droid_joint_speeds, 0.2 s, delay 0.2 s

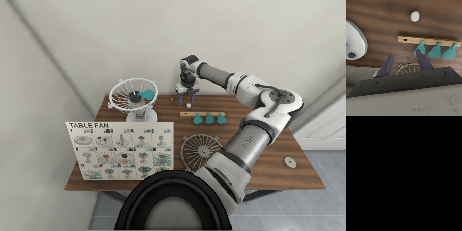R joints 53 96 -99 93 -84 82 20, 779 -73 150, -1 -1 -100, 32 -95 1, 60. Torso joints 671. Base. Head 0 52. Camera 245 0 696, 62 0 -78, 0 -100 0

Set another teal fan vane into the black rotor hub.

[0.11, -0.19, -0.19, -0.25, -0.13, -0.18, 0.23, 0.46, -0.001, 0.000, 0.000, 0.00, 0.00, 0.00]
